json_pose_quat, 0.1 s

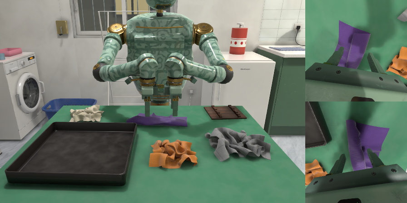R 496 -36 69, -1 -1 -100, -100 -9 1, 66. L 486 84 70, -1 0 -100, 100 8 -1, 73. Base. Camera 1461 57 479, -93 -7 -36, -7 100 -1
{"right": {"position": [0.496, -0.036, 0.069], "rotation": [0.007, 0.737, -0.676, 0.002], "gripper": 0.066}, "left": {"position": [0.486, 0.084, 0.070], "rotation": [0.002, -0.677, -0.736, 0.002], "gripper": 0.073}, "base": [0.000, 0.000, 0.000]}

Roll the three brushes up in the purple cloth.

{"right": {"position": [0.497, -0.037, 0.052], "rotation": [0.007, 0.730, -0.684, 0.002], "gripper": 0.063}, "left": {"position": [0.491, 0.084, 0.052], "rotation": [0.002, -0.685, -0.729, 0.002], "gripper": 0.070}}
